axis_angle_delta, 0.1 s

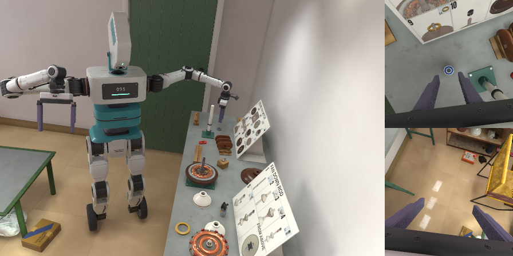R 425 -348 320, 39 -12 -91, -34 -94 -3, 128. L 103 739 89, 0 -1 -100, 77 -64 0, 49. Base. Camera 1684 -311 1024, -78 40 -48, 40 91 11

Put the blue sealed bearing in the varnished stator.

right position: 0.0 0.0 0.0
left position: 0.0 0.0 -1.1; rotation: 0.73 0.64 0.24 0.2
base: 0.0 0.0 0.0
